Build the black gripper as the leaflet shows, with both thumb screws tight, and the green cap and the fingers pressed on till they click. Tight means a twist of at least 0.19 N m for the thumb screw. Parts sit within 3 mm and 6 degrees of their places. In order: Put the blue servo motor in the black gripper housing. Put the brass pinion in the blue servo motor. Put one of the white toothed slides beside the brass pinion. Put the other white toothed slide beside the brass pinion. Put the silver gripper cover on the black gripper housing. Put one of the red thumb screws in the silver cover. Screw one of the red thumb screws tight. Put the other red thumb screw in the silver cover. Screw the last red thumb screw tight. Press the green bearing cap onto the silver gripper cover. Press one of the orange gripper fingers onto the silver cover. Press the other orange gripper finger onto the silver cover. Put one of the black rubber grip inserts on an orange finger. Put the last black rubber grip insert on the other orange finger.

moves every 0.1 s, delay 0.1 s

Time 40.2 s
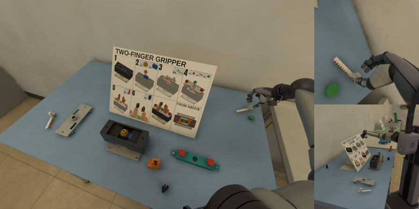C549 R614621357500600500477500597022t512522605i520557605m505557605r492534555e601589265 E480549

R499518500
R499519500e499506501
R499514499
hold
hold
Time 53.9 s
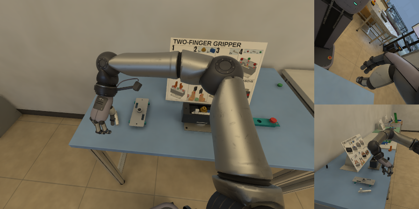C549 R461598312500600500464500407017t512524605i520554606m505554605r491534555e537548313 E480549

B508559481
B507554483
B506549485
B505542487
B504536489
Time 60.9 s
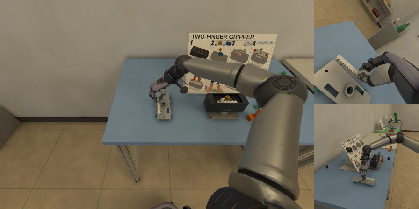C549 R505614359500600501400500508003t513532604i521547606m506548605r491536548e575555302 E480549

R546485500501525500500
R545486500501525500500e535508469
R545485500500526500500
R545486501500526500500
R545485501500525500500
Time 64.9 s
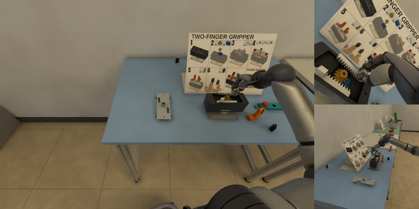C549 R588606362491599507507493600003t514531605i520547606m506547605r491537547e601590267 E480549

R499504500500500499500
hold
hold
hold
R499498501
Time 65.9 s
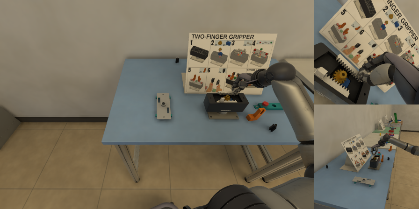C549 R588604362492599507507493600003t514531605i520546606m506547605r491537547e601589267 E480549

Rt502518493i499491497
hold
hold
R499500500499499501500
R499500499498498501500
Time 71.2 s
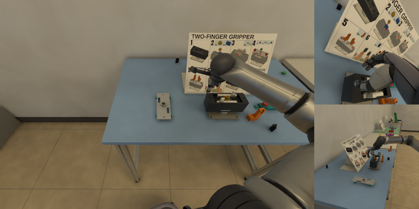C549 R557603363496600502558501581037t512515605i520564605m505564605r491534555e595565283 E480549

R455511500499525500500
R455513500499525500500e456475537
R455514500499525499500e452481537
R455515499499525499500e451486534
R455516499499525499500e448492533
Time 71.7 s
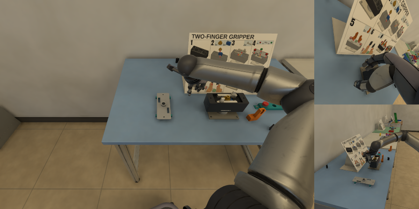C549 R539608363498600501584501554037t512515605i520564605m505564605r491534555e576551300 E480549

R454516499499525500500
R454516499500525500500
R455515499500524499500
R455515499500524499500
R456515499499524499500
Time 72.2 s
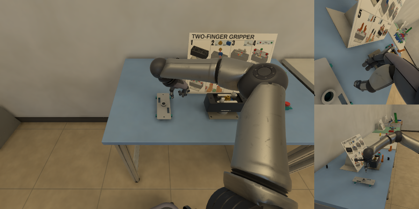C549 R523614364499600501597501526037t512515605i520564605m505564605r491534555e559550310 E480549

R459516499499522499500e444506512
R467517499500518500500e452504508
R477517499501512500500e464504505
R487513499501507500500
hold
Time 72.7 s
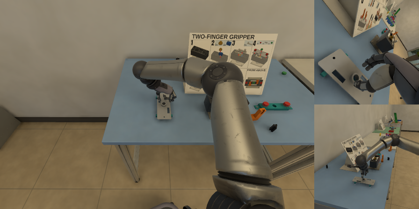C549 R510621364500600500600500500037t512515605i520564605m505564605r491534555e539553315 E480549

hold
hold
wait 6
R500502497
R500506495
R500511495499500500500
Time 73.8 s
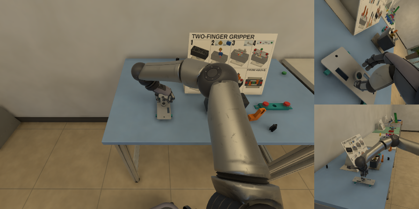C549 R509623363500600500600500499037t512515605i520564605m505564605r491534555e537554315 E480549

R500513496
R500510498
hold
hold
Rt500506500i500496500m500496500
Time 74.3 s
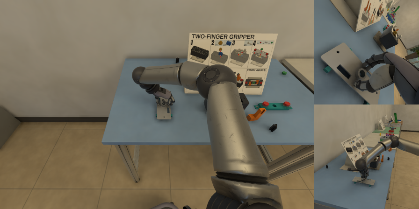C549 R509627363500600499600500499037t512515605i520564605m505564605r491534555e537555315 E480549

Ri500495500m500495500
Rt500506500
Rt500505500i500496500m500495500
Rt500505500i500496500m500495500
Rt500500499i500496500
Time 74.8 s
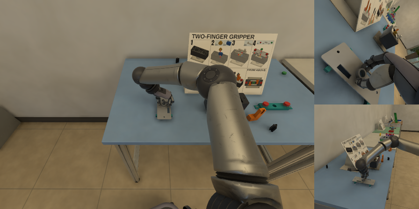C549 R509627363500600499600500499024t512521605i520558605m505558605r491534555e537555316 E480549

Rt500498500i500496500m500495500
Rt500504499i499499500m500499500
Rt501512498i499498500m500498499r500500498
Rt502519495i499496499m500496498
Ri499494498m499494497r500500497
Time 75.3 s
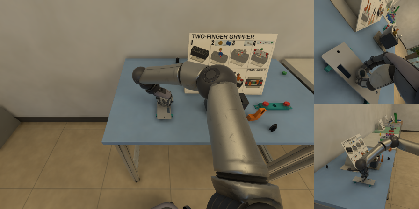C549 R509627363500600499600500499020t512524604i520557606m505556605r491534554e537555316 E480549

Rt502516495i499491497m499492497
Rr500500498
Rr500500498
Rt501515496r500500498
hold
Rr500501498
R499497499
R501488499501499500500
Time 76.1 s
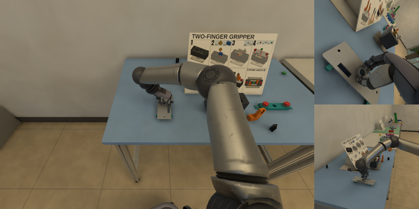C549 R509627363500600499600500499018t513525604i520556605m504554605r491535549e537555315 E480549

R504478498501497500500r500501498
R513470497500491500500
R522468496500485500500
R531469496500480499500e543480487
R537471496500477499500e549482484
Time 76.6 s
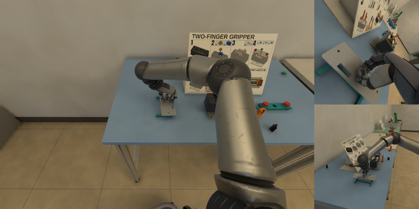C549 R514618362500600500600500509018t512525604i520556605m504554605r491536548e542550313 E480549

R539472495500475500500
R540473495500474500500
R539473495500474500500
R540473495500474499500
R540473495500474499500
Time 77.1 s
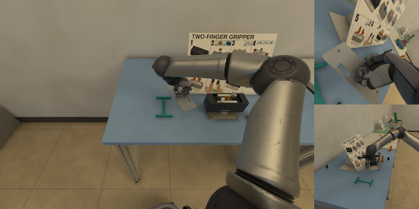C549 R531607361500600500589500545018t512525604i520556605m504554605r491536548e566543303 E480549

R540474495500474500500
R539475495499474500500e553518466
R539478495499474500500
R539483495500474499500
R539488495500474499500
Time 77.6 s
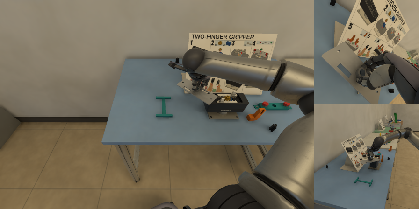C549 R547598359500600499568501573018t512525604i520556605m504554605r491536548e586550290 E480549

R539494495500474499500
R539497496500474500500
R539500496500474500500
R539501496500474500500e519562474
R540501495500474499500e513552474
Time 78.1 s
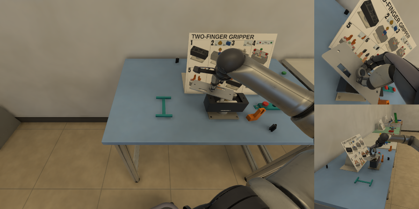C549 R562596358500600500538501592018t512525604i520556605m504554605r491536548e598571278 E480549

R541501495500474499500
R540501495500475499500
R537502496500477499500
R528506497500481499500
R520510498500487499500t500515495i498490497m501494498r500501499
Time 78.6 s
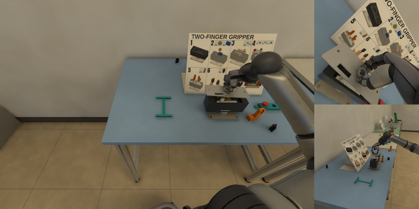C549 R577598356500600499506501600018t512525604i520556605m504554605r491536548e601585270 E480549

R510509498
R504505499500497500500
hold
hold
hold
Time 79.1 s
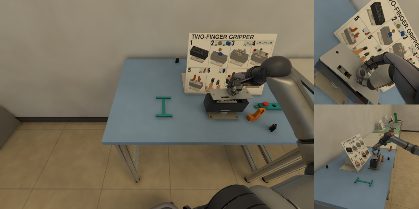C549 R580600356501600499500501600018t511524604i520556605m506555605r491537547e601588268 E480549

hold
hold
Rt503515496
R498499500
hold
hold
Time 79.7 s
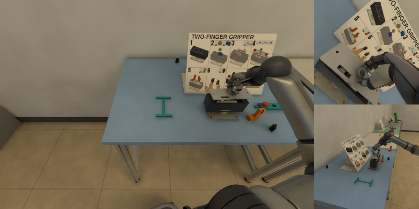C549 R580600356501600499500501600018t511524604i520556605m506554605r491537547e601588268 E480549

R499499500500499500500
hold
hold
hold
R499499500500502499500
R498499500500503499500
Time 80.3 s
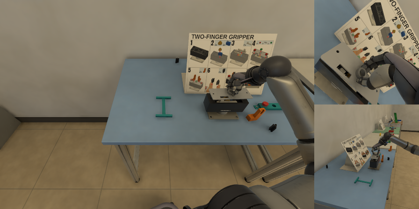C549 R580600356500600499499501600018t512524605i520556605m506554605r491537547e601587268 E480549

R498499501500504499500
R498500501500503499500
hold
R499502500
R499503499500501500500
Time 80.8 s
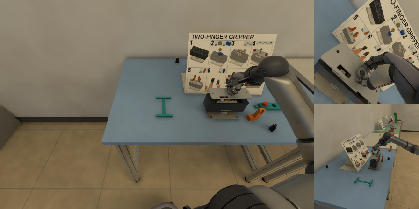C549 R580600357502600499503501600018t512524605i520556605m506554605r491537547e601587269 E480549

R499504499
R499505499
R499504500
R499503500
hold
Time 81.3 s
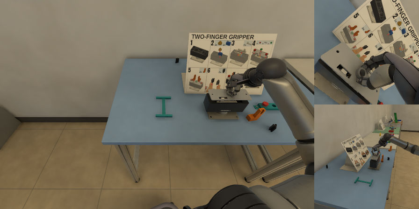C549 R580602357502600499504501600018t512524605i520556605m506554605r491537547e601588268 E480549

hold
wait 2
R499500499
R498502499t503515495
R498503499
R499504499
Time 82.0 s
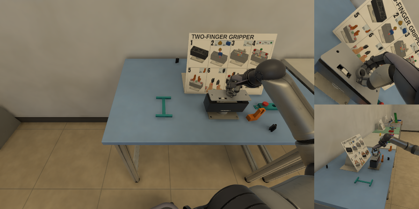C549 R580603356501600499504501600018t512524605i520556605m506554605r491537547e601588268 E480549

R499504500
R499504500
R499504500
hold
hold
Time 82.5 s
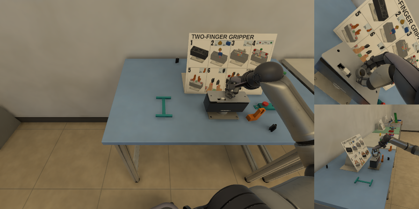C549 R580605357501600499504501600018t513524604i520556605m506554605r491537547e601588267 E480549

hold
hold
R499499499501499500500
R499500499501497500500
R499501499
R499502500
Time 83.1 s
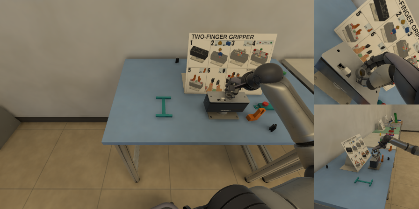C549 R580606356501600500502500600018t513524604i520556605m506554605r491537547e601589267 E480549

R499502500
R499503500
R499502500500501500500
hold
hold
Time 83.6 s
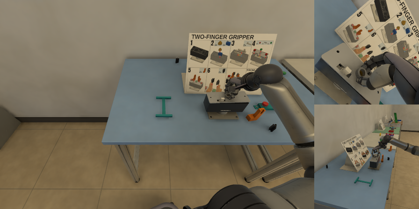C549 R580606357501600501502499600018t513524604i520556605m506554605r491537547e601589267 E480549

hold
R500499499
R500497499
R500496500
R499496500t500515496i499491498
hold
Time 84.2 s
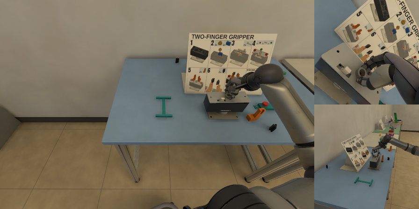C549 R580606356501600500502500600018t513524604i520556605m506554605r491537547e601589267 E480549

hold
hold
hold
R499499500500501500500
R500499500500502501500
hold
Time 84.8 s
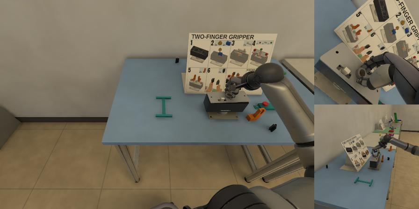C549 R580605357501600500503500600018t511524604i520556605m506554605r491537547e601589267 E480549

R500499499500502501500t503515495
R499499499
hold
hold
R499500500
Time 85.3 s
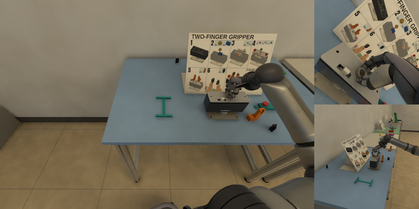C549 R580605357500600500505500600018t512524604i520556605m506554605r491537547e601589267 E480549

hold
hold
hold
R499499499501499500500
R499499499501498501500
R499501499
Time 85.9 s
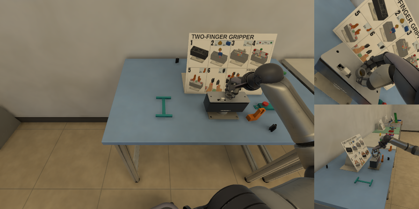C549 R580606357500600500504500600018t512524604i520556605m506554605r491537547e601590267 E480549

hold
R499502500
R499502500
hold
hold
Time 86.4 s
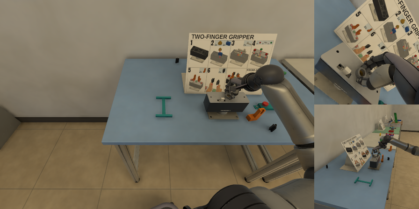C549 R580607357499600501503499600018t512524604i520556605m506554605r491537547e601590266 E480549

hold
hold
Rt501512497i499493497m499495498
Rt501510498i499494498m499496499
R499500499t501508498m500497499
R499501499t501508498i499495499m500498499
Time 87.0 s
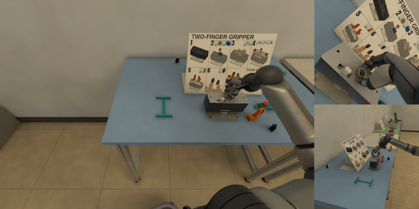C549 R580607357499600501503499600019t512524605i520556605m505554605r491537547e601590266 E480549

Rt501507498
R500501500t501505499i499496499m500498499
Rt500502500i500498500m500499500
Rt500499500i500501500m500501500
Rt500498500i500502500m500502500
Rt500497500i500503500m500503500
Rt500496500i500504500m500505500
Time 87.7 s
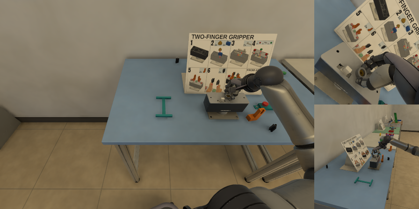C549 R580607357499600501503499600022t512522605i520558605m505556605r491537547e601590266 E480549

Rt500492500i500505500m500507500r500499504
Rt500492500i500503500
Rt500492500r500497506
Rr500498505
hold
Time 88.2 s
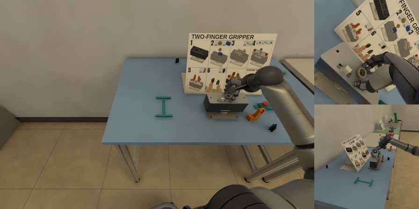C549 R580608357499600501503499600037t512513605i520563605m505563605r491534553e601590266 E480549

Rr500500503
hold
Rt501500500
Rt501501500
hold
Rt500502500
R498498500
R498489500500500499500t500503500
R498480500
R499472500499500499500
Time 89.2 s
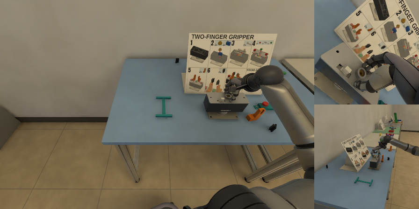C549 R580606357500600501503499600036t513515605i520563605m505563605r491534555e601590266 E480549

R499472499
R499479499
hold
hold
R499498500
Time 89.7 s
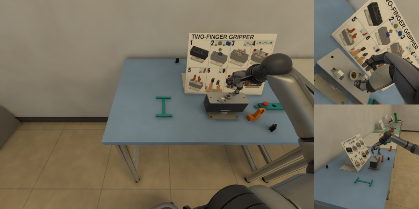C549 R580598356500600500503500600035t513516605i520563605m505563605r491534555e601586269 E480549

hold
hold
B500499500
B498494500
B493483499
B488469498
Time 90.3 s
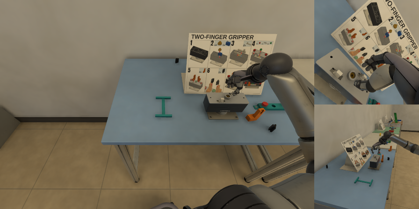C549 R581598357501600500503500600035t513516605i520563605m505563605r491534555e603586269 E480549

B484457498
B481449498
B478443497
B477439497
B477438497
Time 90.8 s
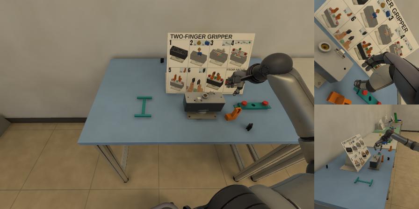C549 R580598357500600500503500600035t513516605i520563605m505563605r491534555e601586269 E480549

B478441497
B480447497
B483455498
B487466499
B491478499
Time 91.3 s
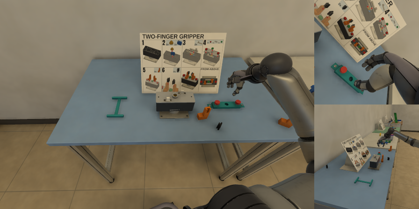C549 R579598357500600500503500600035t513516605i520563605m505563605r491534555e598586269 E480549

B496490499
hold
hold
hold
hold
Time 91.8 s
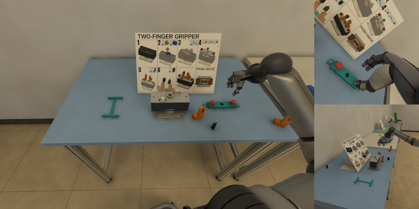C549 R580598357500600500503500600035t513516605i520563605m505563605r491534555e601586269 E480549

hold
hold
hold
R495508503t500499500i500501500
R490518506
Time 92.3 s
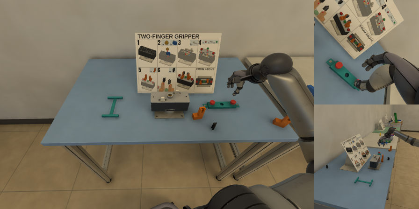C549 R580598357500600500503500600035t513516605i520563605m505563605r491534555e601586269 E480549

R483531512500499500500
R478541516
R476546517500498500500
R477547515
R482540511
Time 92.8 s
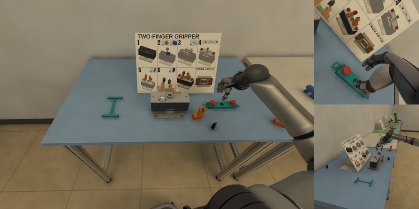C549 R572613362500600499501501600036t513515605i520563605m505563605r491534555e601583271 E480549

R488531507501499500500
R493519504
hold
R498503500
hold
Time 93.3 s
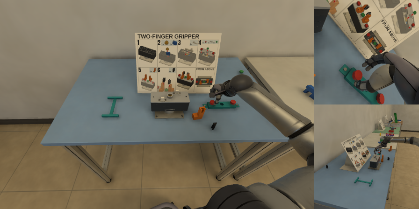C549 R569622365500600500501500600036t513515605i520563605m505563605r491534555e600581272 E480549

hold
hold
R500504500
R500508499
R500512499500500501500
R500512499
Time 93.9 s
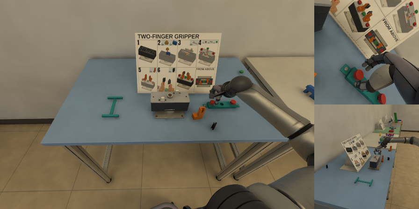C549 R570624364500600500500500600036t513515605i520563605m505563605r491534555e600582272 E480549

R500509500
hold
R499501500
Rt500504500i500495500m500496500
Rt500505500
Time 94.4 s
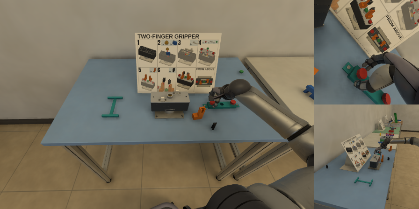C549 R570626364499600500500500600036t513515605i520563605m505563605r491534555e600582272 E480549

Rt500505500i500495500m500496500
Rt500505500i500494500m500496500
Rt500504500i500495500m500496500
Rt500504500i500494500m500496500
Rt500505500i499494500m500496500
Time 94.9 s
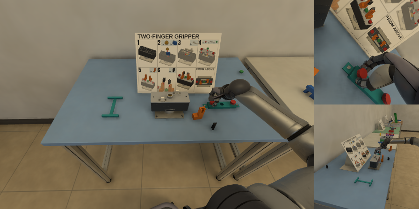C549 R570626364499600500500500600022t513521605i520555606m505557605r491534555e600582272 E480549

Rt500500499i499499500m500496500
Rm500495500
Rt500505499i500496499m501500500
Rt501510498i500493498m500499499r500500499
Rt501512498m500499498r500500497
